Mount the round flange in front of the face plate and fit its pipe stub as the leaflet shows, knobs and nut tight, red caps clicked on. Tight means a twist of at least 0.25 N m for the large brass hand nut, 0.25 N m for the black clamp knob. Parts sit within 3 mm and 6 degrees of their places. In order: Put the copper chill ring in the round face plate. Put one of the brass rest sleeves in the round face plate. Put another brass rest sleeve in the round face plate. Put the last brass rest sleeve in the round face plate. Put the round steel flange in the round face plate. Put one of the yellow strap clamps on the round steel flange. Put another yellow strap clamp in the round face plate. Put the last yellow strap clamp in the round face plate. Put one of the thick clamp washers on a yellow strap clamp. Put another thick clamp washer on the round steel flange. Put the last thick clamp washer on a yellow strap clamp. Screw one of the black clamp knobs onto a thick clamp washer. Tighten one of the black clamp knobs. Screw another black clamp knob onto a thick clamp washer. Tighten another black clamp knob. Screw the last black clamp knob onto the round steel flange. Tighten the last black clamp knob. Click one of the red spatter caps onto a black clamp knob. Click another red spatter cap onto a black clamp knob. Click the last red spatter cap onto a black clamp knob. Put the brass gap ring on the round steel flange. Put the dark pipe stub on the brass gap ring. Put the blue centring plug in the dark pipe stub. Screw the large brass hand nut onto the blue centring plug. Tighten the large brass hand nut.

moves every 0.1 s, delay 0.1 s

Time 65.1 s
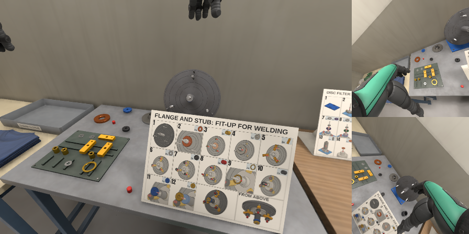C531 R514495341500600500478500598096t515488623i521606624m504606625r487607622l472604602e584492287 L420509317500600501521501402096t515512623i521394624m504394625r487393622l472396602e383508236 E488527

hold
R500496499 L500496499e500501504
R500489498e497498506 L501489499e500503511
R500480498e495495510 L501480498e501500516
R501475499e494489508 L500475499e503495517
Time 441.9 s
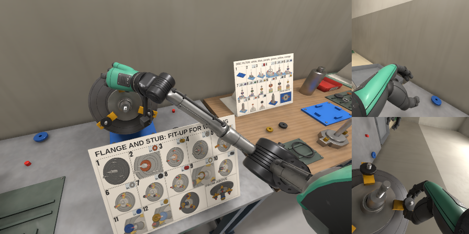C541 R452566370470544585407468484032t516525624i524570625m506572625r490543555l478542551e560583302 L340599314496551586590539481052t516487624i524420625m506419625r490460566l479461560e376539199 E482540

R500499500501499497500t500501500i500499500m500499500
R500499500503496492500t500499500i500501500m500501500
R500499501506492485500t499499500i500501500m500501500
R501500501510486472500t499498500i500502500m500502500e508460526
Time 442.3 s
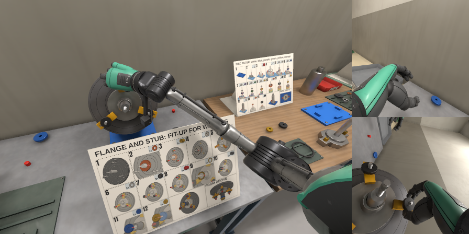C541 R452566370470543585405475480035t517522624i524572625m506574625r490543555l478542551e561578306 L340599314496551586590539481052t516487624i524420625m506419625r490460566l479461560e376539199 E482540

R501500500514480459500t499498500i500502500m500503500
R501500500516477452500t499493500i499506500m500506500r500499502l500499501
R501500500516476451500i499506500m500504500r500498506l501498505
R500500499515476451500m500501500r500499504l500499503
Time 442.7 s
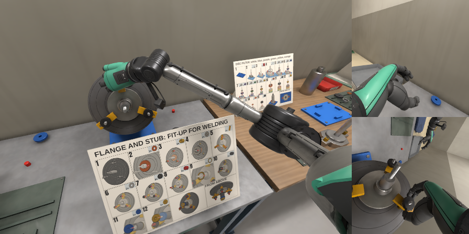C541 R452566370471542586418535455045t515518624i524577626m506578625r490543557l478541552e559556317 L340599313496551586590539481052t516487624i524420625m506419625r490460566l479461560e375539199 E482540

R500499499515476451500i500501500r500497504l501499505
R500498500515477452500r500498504l501499504
R500498500516477452500i500499500
R500498500516477452500r500500502
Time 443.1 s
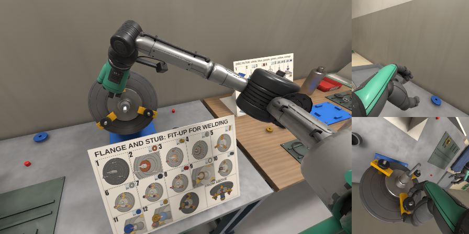C541 R452566370470543585479584450049t515515624i524579626m506578625r490540563l479539558e544539320 L340599314496551586590539481052t516487624i524420625m506419625r490460566l479461560e375539199 E482540

R499498500516477452500r500500502l500500501
R499499499516477453500
R499499499517477453500
R499499499517477452500r500501501
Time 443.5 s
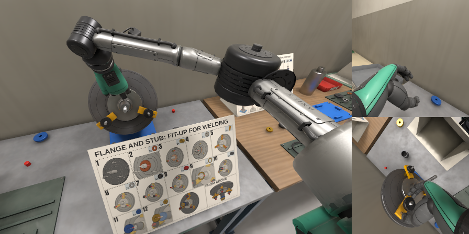C541 R452565370470544585552582476049t515515624i523579626m506578625r490540565l479539559e529529317 L340599314496551586590539481052t516487624i524420625m506419625r490460566l479461560e376539199 E482540

R499500500517477452500
R499500500517477453500
R499500499517477454500e488499495
R498501498516479458500e491495496
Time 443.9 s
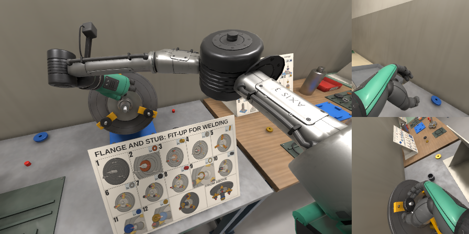C541 R452564370470544585594530517049t515515624i523579626m506578625r490540566l479539559e522526313 L340599314496551586590539481052t516487624i524420625m506419625r490460566l479461560e376539199 E482540

R497502497514481462500e484467485
R498500499511485470500e478454477
R502499500506493483500e484470482
hold
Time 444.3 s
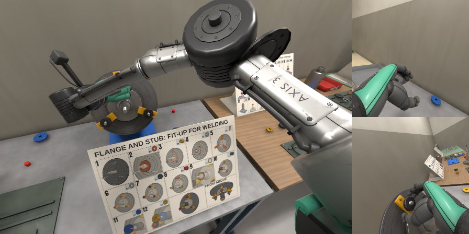C541 R451565370470543586588478542049t515515624i523579626m506578625r490540566l479539559e515513307 L340599314496551586590539481052t516487624i524420625m506419625r490460566l479461560e375539199 E482540

hold
R501501501
hold
Rt500502500i500498500m500498500
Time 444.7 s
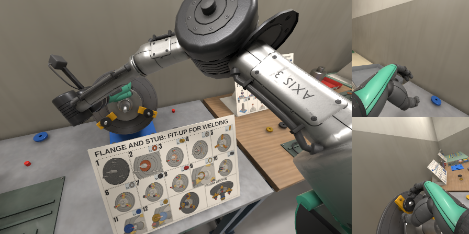C541 R451564370471543586588476542049t515515624i523579626m506578625r490540566l479539559e515512306 L340599313496551586590539481052t516487624i524420625m506419625r490460566l479461560e375539199 E482540

R499500499500500501500t500507500i500493500m500493500
R500500500500501502500t500512500i500488500m500488500
R500500500498503506500t500506499i500497499m500498499r500500499e503508505
R500500500495506513500t501511498i500497499m500496498r500500497l500500498e508515510
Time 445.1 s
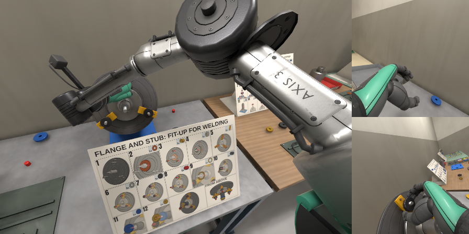C541 R451564370471543586589478541034t515522625i524570626m506572626r490540566l479539559e516514307 L340599314496551586590539481052t516487624i524420625m506419625r490460566l479461560e376539199 E482540

R500500500491512526500t502519495i499493498m500491496l501500497e512526515
R501499501487519538500t502520494i499490498m500488496r500500497e516534517
R502499501484523545500t502522494i498487497m500484496r500500497l501501498
R503500501483524547500r500500497l501500498
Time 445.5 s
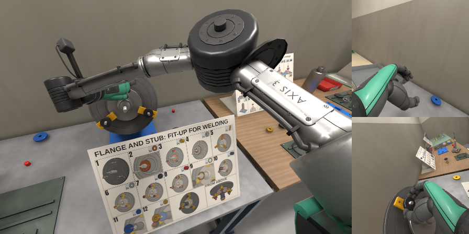C541 R451565370471543585595523521032t515526624i524571625m506574625r490540563l479539557e521525313 L340599313496551586590539481052t516487624i524420625m506419625r490460566l479461560e376539199 E482540

R502500500484523548500t502522493m499485496r500500497l500500498
R501501501484523548500r500500497l500500498e523512511
R501501501483523547500
R501501500483523547500t501523493r500501498l500501498
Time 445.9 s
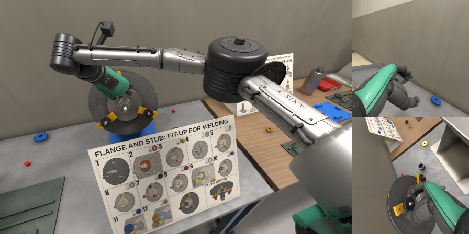C541 R452564370471543585558579480031t516525624i523570625m506572625r490540559l479540554e530530317 L340598313496551586590539481052t516487624i524420625m506419625r490460566l479461560e375539199 E482540

R500500500484523547500
R500500500484523548500
R500500500484522548500m500487496r499501499l500501499
R500500500484523547500
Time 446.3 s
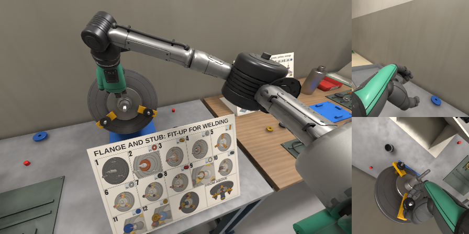C541 R452565370471544585486586451031t516524624i523570625m506572625r490541558l479541552e545542320 L340598313496551586590539481052t516487624i524420625m506419625r490460566l479461560e376539198 E482540

R500500500484523547500
R499500500485523548500r500501499l500500499
R499500501485523548500
R499500501485523548500e520551477
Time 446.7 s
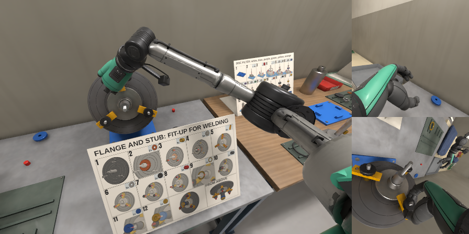C541 R452565370471544585422541452031t516525624i523570625m506572625r490542556l478542551e559559316 L340598313496551586590539481052t516487624i524420625m506419625r490460566l479461560e376539198 E482540

R499500500485523548500
R499499500485523546500
R500500501490516532500t499522494i499490498m499488496r500501499
R500500501496507514500
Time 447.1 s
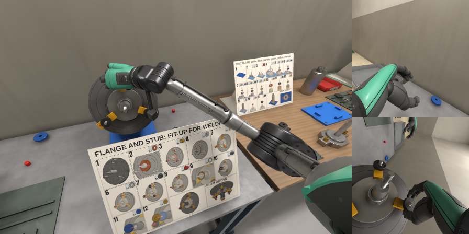C541 R451566370470544585406473481031t516525624i523570625m506572625r490542556l478542551e560581303 L340599313496551586590539481052t516487624i524420625m506419625r490460566l479461560e376539199 E482540

Rt499519495i499491498
Rt499522494i499490498m500487496
R501499501t499520494i499491498m500489496
R501499501501500499500t500508498i499496499m500495498
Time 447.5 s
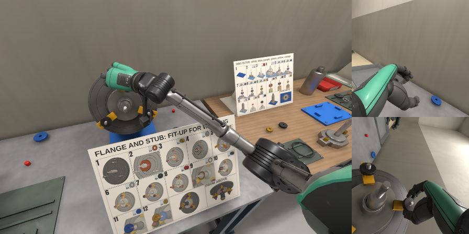C541 R451566370470544585407467484031t516525624i524570625m506572625r490543555l478542551e559583302 L340599313496551586590539481052t516487624i524420625m506419625r490460566l479461560e376539199 E482540

R500499501501499498500t500499500i499500500m499500500
R500499501503497493500t500499500i500501500m500501500
R501500501505493486500t499498500i500502500m500502500
R501500501509487474500t499498500i500502500m500502500e508462525
